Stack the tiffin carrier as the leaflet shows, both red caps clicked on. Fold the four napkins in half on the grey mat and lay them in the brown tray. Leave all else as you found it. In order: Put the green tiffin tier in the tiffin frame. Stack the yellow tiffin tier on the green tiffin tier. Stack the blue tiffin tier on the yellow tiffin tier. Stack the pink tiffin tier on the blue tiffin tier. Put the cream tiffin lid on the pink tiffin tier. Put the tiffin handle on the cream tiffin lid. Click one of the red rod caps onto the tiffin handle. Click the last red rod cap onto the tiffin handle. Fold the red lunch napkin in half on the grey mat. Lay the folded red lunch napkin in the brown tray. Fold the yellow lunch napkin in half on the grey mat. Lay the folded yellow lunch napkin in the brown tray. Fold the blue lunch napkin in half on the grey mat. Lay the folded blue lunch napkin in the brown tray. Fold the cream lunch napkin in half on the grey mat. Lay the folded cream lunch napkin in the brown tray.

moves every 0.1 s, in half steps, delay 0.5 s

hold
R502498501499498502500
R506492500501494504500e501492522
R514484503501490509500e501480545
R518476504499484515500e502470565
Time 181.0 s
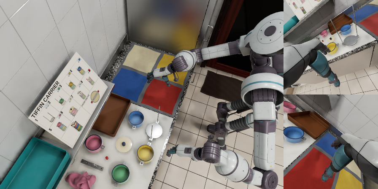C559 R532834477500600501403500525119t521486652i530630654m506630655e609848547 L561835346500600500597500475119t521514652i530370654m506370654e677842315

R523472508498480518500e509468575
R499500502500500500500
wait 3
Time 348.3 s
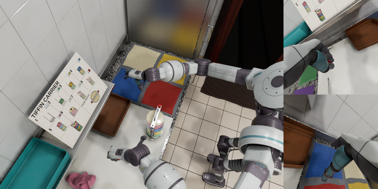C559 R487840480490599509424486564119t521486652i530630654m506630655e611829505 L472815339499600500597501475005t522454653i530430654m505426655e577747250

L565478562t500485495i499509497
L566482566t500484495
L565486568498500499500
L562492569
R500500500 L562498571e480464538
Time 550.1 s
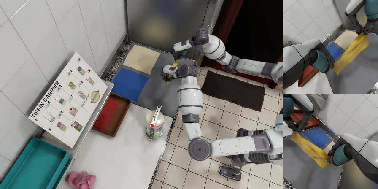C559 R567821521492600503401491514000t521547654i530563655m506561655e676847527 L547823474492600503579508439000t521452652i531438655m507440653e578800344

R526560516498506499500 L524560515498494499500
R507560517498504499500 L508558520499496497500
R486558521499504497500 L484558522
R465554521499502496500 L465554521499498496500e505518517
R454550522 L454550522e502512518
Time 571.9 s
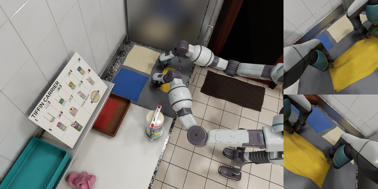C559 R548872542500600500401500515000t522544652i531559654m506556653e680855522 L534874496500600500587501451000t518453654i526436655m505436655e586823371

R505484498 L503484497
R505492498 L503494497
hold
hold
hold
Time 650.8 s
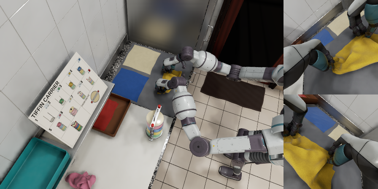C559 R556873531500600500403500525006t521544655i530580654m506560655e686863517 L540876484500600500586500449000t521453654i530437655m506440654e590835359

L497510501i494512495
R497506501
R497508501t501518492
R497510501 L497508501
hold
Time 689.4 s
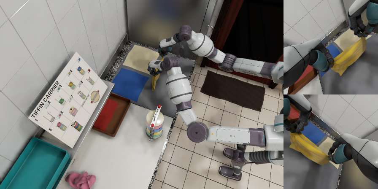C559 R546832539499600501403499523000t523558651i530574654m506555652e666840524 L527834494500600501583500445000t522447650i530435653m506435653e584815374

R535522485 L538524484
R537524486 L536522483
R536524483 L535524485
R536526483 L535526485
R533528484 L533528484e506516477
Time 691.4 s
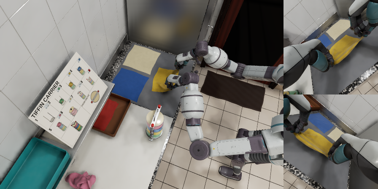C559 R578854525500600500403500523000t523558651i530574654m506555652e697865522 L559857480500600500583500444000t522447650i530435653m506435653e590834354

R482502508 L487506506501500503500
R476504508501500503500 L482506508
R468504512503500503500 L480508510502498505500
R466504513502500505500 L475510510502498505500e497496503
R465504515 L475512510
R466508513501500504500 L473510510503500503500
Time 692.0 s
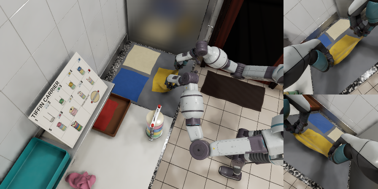C559 R576855526499600500403499523000t523558651i530574654m506555652e696865522 L558857480500600500583500445000t522447650i530435653m506435653e590834355

R466510513502500505500 L475512510502500505500
R467512514504500508500 L478514509504500506500
R468514512504500508500 L480514510504500508500
R468518512502500507500 L478516509504500508500
R467518509502500507500 L478518509502500507500
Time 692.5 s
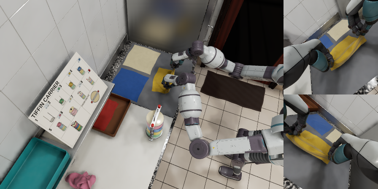C559 R568856529497600501403497523000t523558651i530574654m506555652e692863522 L552860483497600501584503445000t522447650i530435653m506435653e590834356

R469518510504500506500 L478518509502500505500
R471516509504500506500 L480516508502500505500
R475514510502500505500 L483512507504500506500
R480510508501500504500 L488510504
R487506506501500503500 L492508504
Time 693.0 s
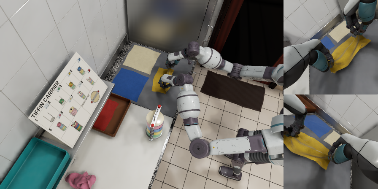C559 R559859532492600503403491523000t523558651i530574654m506555652e689863520 L546863485492600504583509445000t522447650i530435653m506435653e590835357

R493502502501500503500 L497504503501500503500
hold
hold
hold
hold
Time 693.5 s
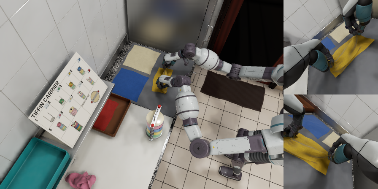C559 R553863534488599505403488523000t523558651i530574654m506555652e686863519 L541867487488599506583513446000t522447650i530435653m506435653e591837357

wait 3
R495502502 L496502501
R490506503501500503500 L490504503
R481510506 L485508505498500499500
R476514506501500503500 L481510506
R474514508 L478514507499500497500e496490511
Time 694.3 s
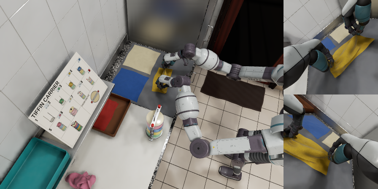C559 R552863535487599505404487523000t523558651i530574654m506555652e686863518 L541867487487599506583514446000t522447650i530435653m506435653e592837357

R478520507500500500500 L478516507499500497500
R488520504498500495500 L483516507498500495500
R497522501495500490500 L489516502497500490500
R503518499496500488500 L493514502495500490500
R503514499495500490500 L496512501497500490500
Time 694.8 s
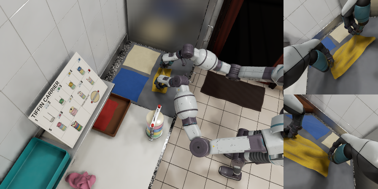C559 R548865536486599506404485523000t523558651i530574654m506555652e685862518 L538869488487599505583513445000t522447650i530435653m506435653e591837359

R503512499496500492500 L499510502496500492500
R503508499498500495500 L498508499
R501504498499500496500
hold
R500500500
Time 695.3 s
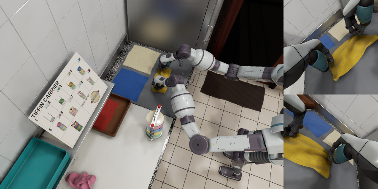C559 R547870536493600503403492523000t523558651i530574654m506555652e681860517 L535873489494600502583506445000t522447650i530435653m506435653e591835362

hold
hold
R500498500504500508500
R500498500505500517500
R503500499508500520500 L500500500
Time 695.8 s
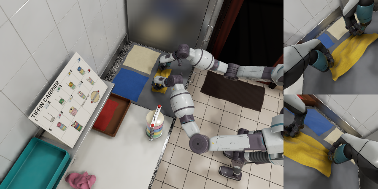C559 R547871536497600502403496523000t523558651i530574654m506555652e680859517 L535874489497600501584503445000t522447650i530435653m506435653e591835364

R503498499510500520500
R503500499510500520500
R503500499507500522500
R502500501507500522500
R502500501508500520500
R502500501506500513500
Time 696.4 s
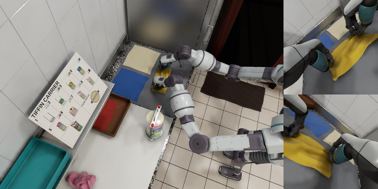C559 R547871536488599505403487523000t523558651i530574654m506555652e684863516 L535874489497600501584503445000t522447650i530435653m506435653e591835364

hold
hold
hold
hold
hold
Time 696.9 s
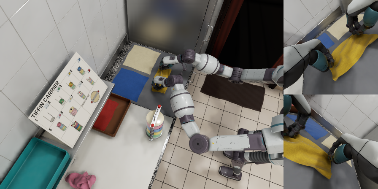C559 R546870536471595512407469521000t523558651i530574654m506555652e692869514 L535874489497600501584503445000t522447650i530435653m506435653e591835364

Rt501514494i499491497m500500499
Rt500500498i499497498m499510501
Rt499484501i500503500m499518502
Rt499480502i500505501m499524504
Rt498477503m500516503
Rt499488501m500508500
Rt500496500
hold
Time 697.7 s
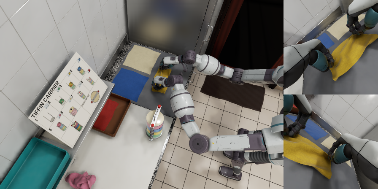C559 R547871536468594513408466521000t523558651i530575653m506557652e694870514 L535874489497600501584503445000t522447650i530435653m506435653e591835364

hold
hold
hold
hold
hold
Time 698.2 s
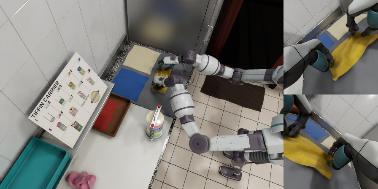C559 R547871536468594513408466521023t521536653i530579654m505579654e694870514 L535874489497600501584503445000t522447650i530435653m506435653e591835364

hold
Rt500496500i500504500m500504500 Lt502488495i499509496m500502499
Lt501501499i499499499m500494500
Rt500497500 Lt500515502i500487501m500485502
Lt500520503i500484501m500483502
Lt500518503i500485502
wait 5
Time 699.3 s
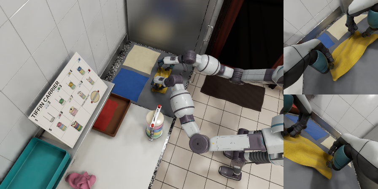C559 R547871536468594513408466521030t521533653i530583654m505583654e694870514 L535874489497600501584503445014t522458652i530425654m506422654e591835364

hold
hold
hold
hold
R497496501 L498498499
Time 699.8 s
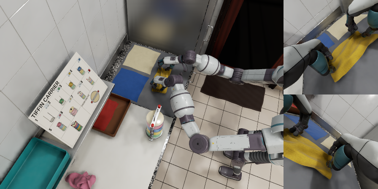C559 R547871536468594513408466521030t521533653i530583654m505583654e694870514 L535874489497600501584503445030t522467653i530417655m506417655e591835364

R493492502499500496500 L497494501
R490482503498500493500 L495488502
R488474504495500490500 L492484504
R492470506494500487500 L492480504501502498500
R497472503493500485500 L497474501499502497500
R504476499493500483500 L501470498499500497500
R509474499493500483500 L505470498499500497500
R509472499493500483500 L506474496499500497500
R506474500493500485500 L506476496499500497500
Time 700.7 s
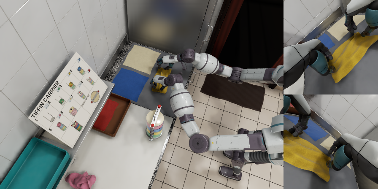C559 R545868537472595512407471521030t521533653i530583654m505583654e689867515 L534872489497600501584503445030t522467653i530417655m506417655e590834364

R504480499494500487500 L503480497499500497500
R504486499495500490500 L503484499499500497500
R504490499498500493500 L503490499
hold
hold
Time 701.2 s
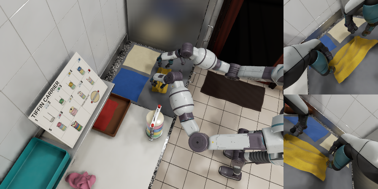C559 R547861537486599506404485522030t521533653i530583654m505583654e682860518 L534865489499600500583501445030t522467653i530417655m506417655e589831365

hold
R505502498 L504502499e498496495
R513506494 L512504496500498500500
R523508489499498497500 L524506494501498503500
R529510485 L531510490501498503500
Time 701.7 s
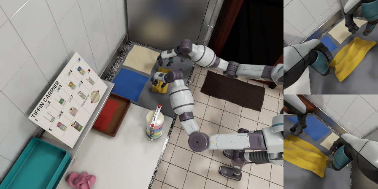C559 R548858536494600503403493523030t521533653i530583654m505583654e678856519 L535862489500600500583500445030t522467653i530417655m506417655e588830365

R536512483499496497500 L538512488501496503500
R539518480497496497500 L541516487501496503500
R536528483 L538524488501496503500
R526536486499498497500 L529532489
R515542493 L517538493500498500500
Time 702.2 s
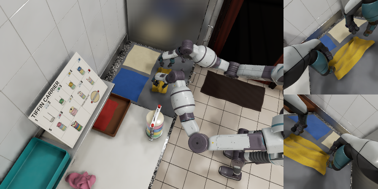C559 R551859535495600503403494522030t521533653i530583654m505583654e680857520 L538863488499600500584501445030t522467653i530417655m506417655e588830364

R507538498 L509536499e507512492
R502532501 L502528501
R500522500 L500520500
L501512498
hold
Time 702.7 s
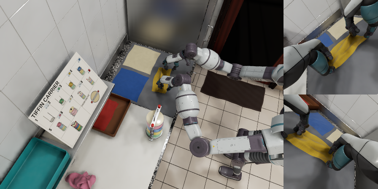C559 R559865531496600501402496520030t521533653i530583654m505583654e688863519 L547869485497600501585503448030t522467653i530417655m506417655e591836359

R500500500
hold
hold
R500502500
R500504500 L500504500
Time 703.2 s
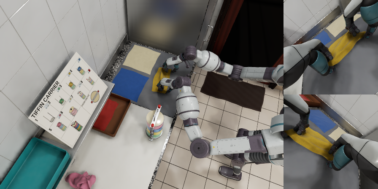C559 R560871531497600501402496520030t521533653i530583654m505583654e691865518 L547874485497600501586503448030t522467653i530417655m506417655e592838358

R500506500 L500506500
R500506500 L500508500
R500506500 L499506502
R500506500 L499506502
R500508500 L500506500
R500508500 L500506500
L500508500
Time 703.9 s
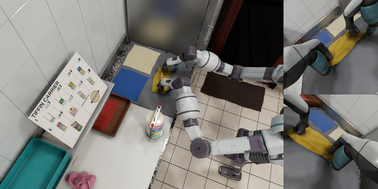C559 R560872531497600501402496520030t521533653i530583654m505583654e691865518 L547875485497600501586503448030t522467653i530417655m506417655e593839358

hold
hold
Rt500503500i500497500m500497500 Lt500496500i500505500m500504500
R497506501t500504500i500496500m500495500 L497506501t500495500i500507500m500505500
R495506502499500497500i500496500 L495506502500500500500t500495500m500505500
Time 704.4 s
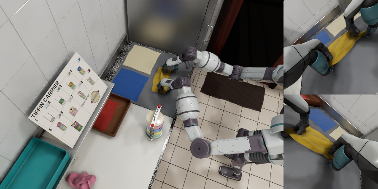C559 R560873531497600501402496520030t521533653i530583654m505583654e691866518 L547876485497600501586503448030t522467653i530417655m506417655e593839358

Rt500505500i500496500m500495500 Lt500494500i500507500m500505500
R493506502i500496500m500495500 L492508504498500499500t500494500i500507500m500505500
R495504502t500505500i500496500m500495500 L493508502499500497500t500493500i500507500m500505500
R493506502500500500500t500506500i500496500m500495500 L493508502t500491499i500507499m500505500
R493506502499500497500t500506500i500496500m500495500 L493508502t501490499i500507499m500505500
Rt500507499i500495500m500495500 L493508502500500500500t501489499i500507500m500505500
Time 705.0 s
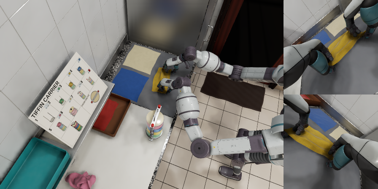C559 R560873531498600501402498520024t521535653i530579654m505579654e691866518 L547876485498600501585502448023t521466654i530423655m506422655e593839358

Rt500508499i500495500m500495500 Lm500505500
Rt500508499i500495500m500495500 Lt500490499i500506499m500506500
Ri500495500m500495500 Lt500489498m500506499
Rt500506500i500495500m500495500 Lt500494498m500507499
R497506501t500506500i500495500m500495500 L498508499t501484495i500507497m500505497
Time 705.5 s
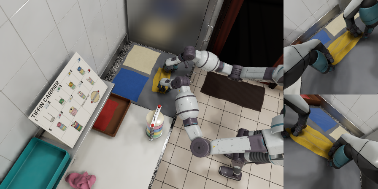C559 R559873531499600500402499520014t521538654i530573655m505571654e689865518 L547876485500600501585501448009t521461654i530433655m506430655e593839359

R497508501t500507500i500494500 Lt502475492i499512495m500507496
R497508501t500509499i500495499 Lt503468489i499516493m501509495
Rt500506498i500497499
Rt501515495i499492497m501495498
Rt502524492i499486495m501492497
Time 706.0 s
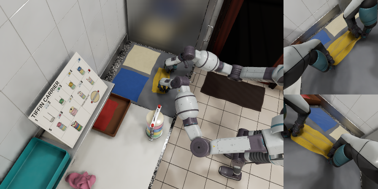C559 R559873531499600500402499520000t521544654i530566655m505564654e689864518 L546875485500600501585501448003t521460655i530438655m506434656e593838359

Rt503530489i499482493m501491496
hold
hold
Rt504529489
hold
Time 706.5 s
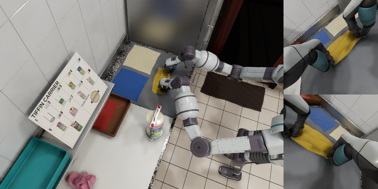C559 R559873531499600500402499520000t521545654i530564655m506561655e689864518 L547876485500600501585501448000t522456654i531439655m507437653e593839359

hold
R497500503 L496500501
R495492502 L493492502
R494482504501500503500t504529489 L490484503499500502500
R497476503 L491478501499502502500
R499474504m501492495 L496476501
R499474504 L496478501
R499482504 L496484501
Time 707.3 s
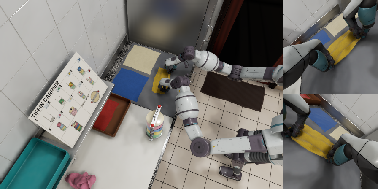C559 R559873531499600500402499520000t520547654i532561654m505561655e689864518 L547875485500600501585501448000t522456654i531439655m507437653e593839359

hold
hold
L500502500
hold
R499498502 L500498500
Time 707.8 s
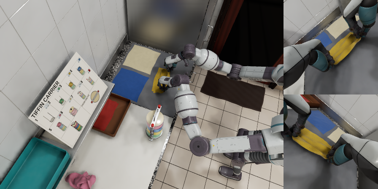C559 R558868531498600501402498520000t520548654i532561654m505561655e687863519 L545870486499600500585501447000t522455654i531438655m507438653e591836360

R497490501 L497490501499502502500
R497478501 L493478502
R497462503501500503500 L490464505501504503500
R496452505501498503500 L487452506
R494442504 L485442507501504503500e484466509
R494434504502498501500 L482434508501506503500
R492430504501498503500 L482434508499506502500
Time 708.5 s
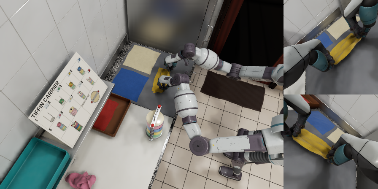C559 R558866532498600501402498520000t520548654i532561654m505561655e686862519 L544869486499600500585501447000t522455654i531438655m507438653e591835361

R494434504 L482436508499506502500
R494440504501500503500 L486442510501504503500
R494450504 L487448508501504503500
R497462503 L490462505
R497474501500498500500 L492472504
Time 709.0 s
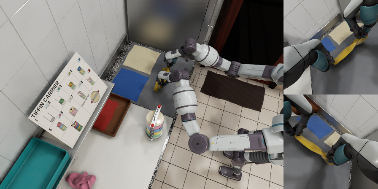C559 R556854532497600501402497519000t520548654i532561654m505561655e682857521 L541856488497600501583504444000t522455654i531438655m507438653e588829363

R500488500 L496490501500502500500
L498498499
R499500502
hold
hold
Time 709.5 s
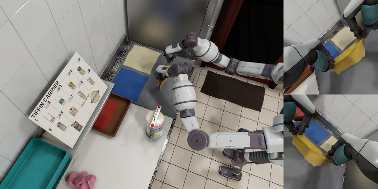C559 R555840533495600502402495518000t520548654i532561654m505561655e677851524 L537842490495600502581505441000t521455654i531438655m507438653e585822366

R500500500
hold
hold
hold
hold
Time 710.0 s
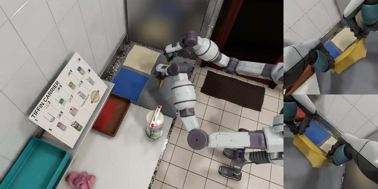C559 R555838533495600502402495518000t520548654i532561654m505561655e676850524 L537841491495600502580505440000t521455654i531438655m507438653e585821366

hold
hold
hold
hold
hold
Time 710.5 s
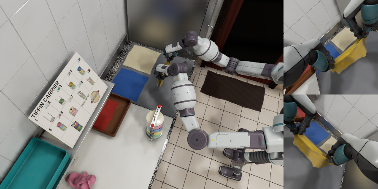C559 R555838533495600502402495518000t520548654i532561654m505561655e676850524 L537841491495600502580505440000t521455654i531438655m507438653e585821366

hold
R500498500
R497492497 L498492495
R493484491500498500500 L493484491499502502500e493486489
R486472485502496501500 L485470484
R480462478502496501500 L480464478500504500500
R476454472502496501500 L475452474502506501500
R475450470500494500500 L475450470501508503500
R473446469502494501500 L473444469499506502500
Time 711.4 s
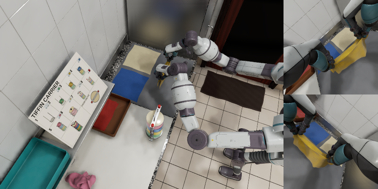C559 R554837533495600502402495518000t520548654i532561654m505561655e676850524 L536840490495600502580505440000t521455654i531438655m507438653e585821366

R470444470501494503500 L473444469500506500500
R473446469501494503500 L473444469500506500500
R472446471500492500500 L473448469499508502500e489468477
R471446468500492500500 L473446469499508502500
R471444468502494501500 L473446469499506502500
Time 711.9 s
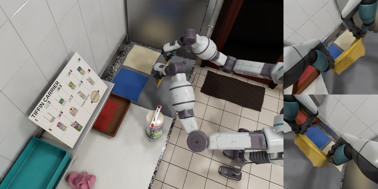C559 R549827527495600503401494513000t520548654i532561654m505561655e668844522 L531829484493600502577507437000t521455654i531438655m507438653e583816362

R473446469502494501500 L473444469500506500500
R473444469501494503500 L473444469500506500500
R473446469499494502500 L473446469499506502500
R473448469501494503500 L473448469501506503500
R476450472502494501500 L474450472501506503500
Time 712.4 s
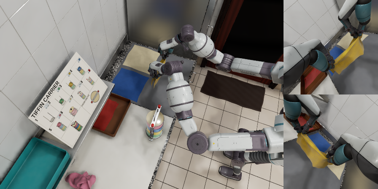C559 R542813519494600503400493507000t520548654i532561654m505561655e658835520 L524816476493600502573507432000t521455654i531438655m507438653e580808357

R478458477502494501500 L477458475500506500500t503473490
R483468483e484468496 L483466481
R489478490e494474506 L490478488500504500500
R495488496e499486508 L494488494
R500496500499498502500
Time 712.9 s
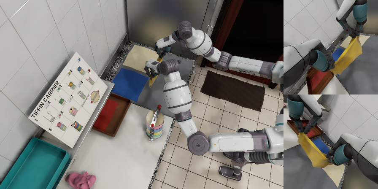C559 R535799511492600504400492502000t520548654i532561654m505561655e649824516 L517802469492600503570508429000t521455654i531438655m507438653e578801354

hold
hold
hold
hold
hold
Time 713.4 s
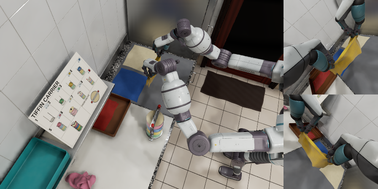C559 R532793507492600504400492500000t520548654i532561654m505561655e645816515 L514796465492600504567508426000t521455654i531438655m507438653e578797353

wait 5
B501503500
B502507500
R498502499 B502512500
R497502497501500498500 B503516501
B504521501
B505524501
